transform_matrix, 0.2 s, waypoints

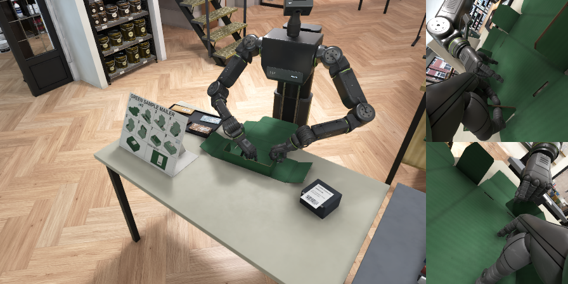R 496 -18 12, 0 2 -100, 10 99 2, 54, tips 12 -8 104, 12 80 106, 5 38 53, -9 36 47, -18 35 43. L 498 114 44, 31 -6 -95, -7 99 -8, 0, tips 12 -29 90, 16 -45 92, 6 -38 52, -8 -35 47, -18 -35 43. Base. Camera 1547 427 1023, -67 -41 -62, -50 87 -5
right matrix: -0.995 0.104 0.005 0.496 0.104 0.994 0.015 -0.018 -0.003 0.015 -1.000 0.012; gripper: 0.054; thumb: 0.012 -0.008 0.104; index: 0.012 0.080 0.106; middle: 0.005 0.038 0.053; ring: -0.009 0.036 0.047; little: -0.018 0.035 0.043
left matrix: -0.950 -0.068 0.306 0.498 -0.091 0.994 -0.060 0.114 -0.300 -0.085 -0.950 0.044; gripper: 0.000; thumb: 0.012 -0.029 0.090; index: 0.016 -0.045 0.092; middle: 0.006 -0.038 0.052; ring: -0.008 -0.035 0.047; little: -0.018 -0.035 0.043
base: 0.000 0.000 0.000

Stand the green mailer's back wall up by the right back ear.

right matrix: -0.994 0.105 -0.002 0.495 0.105 0.994 0.004 -0.020 0.003 0.004 -1.000 0.000; gripper: 0.039; thumb: 0.012 0.001 0.106; index: 0.013 0.077 0.107; middle: 0.005 0.038 0.054; ring: -0.009 0.036 0.048; little: -0.018 0.034 0.044
left matrix: -0.950 -0.068 0.305 0.493 -0.091 0.994 -0.062 0.118 -0.299 -0.086 -0.950 0.047; gripper: 0.014; thumb: 0.013 -0.016 0.090; index: 0.014 -0.058 0.091; middle: 0.006 -0.037 0.055; ring: -0.008 -0.033 0.049; little: -0.018 -0.035 0.044
